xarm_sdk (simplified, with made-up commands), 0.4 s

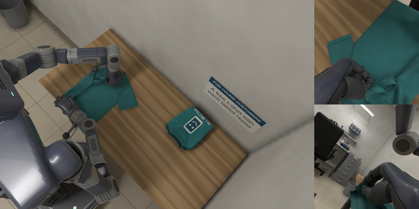R 238 165 828, 0 67 -74, 0 74 67, 0, tips 18 49 121, 23 58 126, 5 53 124, -13 49 122, -27 51 109. L 500 105 833, 0 55 -84, 22 82 53, 0, tips 17 -49 121, 23 -55 125, 4 -55 125, -13 -50 122, -28 -52 109. Base. Camera 100 -472 2163, 34 20 -92, 69 -71 10
right.set_servo_cartesian([237.6, 164.7, 827.7, 138.0, -0.3, -180.0])
right.set_gripper_position(0)
right.move_thumb(18.2, 48.6, 120.5)
right.move_index(22.6, 58.4, 126.3)
right.move_middle(5.4, 52.8, 124.3)
right.move_ring(-12.5, 49.1, 121.6)
right.move_little(-27.2, 51.4, 109.3)
left.set_servo_cartesian([500.4, 105.3, 833.2, 147.5, -7.0, 169.5])
left.set_gripper_position(0)
left.move_thumb(17.3, -49.2, 120.8)
left.move_index(23.3, -54.8, 125.5)
left.move_middle(4.1, -54.9, 124.8)
left.move_ring(-12.7, -50.0, 121.9)
left.move_little(-27.7, -52.4, 109.5)
base.move(0.0, 0.0, 0.0)

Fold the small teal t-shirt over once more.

right.set_servo_cartesian([237.4, 162.5, 826.6, 138.0, -0.3, -180.0])
right.move_thumb(20.1, 75.3, 104.0)
right.move_index(19.3, 34.0, 115.0)
right.move_middle(4.8, 44.2, 120.1)
right.move_ring(-12.5, 49.6, 121.5)
right.move_little(-27.1, 51.3, 109.3)
left.set_servo_cartesian([499.4, 93.5, 832.2, 146.6, -8.1, 168.2])
left.move_thumb(18.5, -65.9, 112.4)
left.move_index(20.3, -40.4, 119.3)
left.move_middle(4.6, -49.0, 121.5)
left.move_ring(-12.7, -50.0, 122.0)
left.move_little(-27.6, -52.4, 109.5)
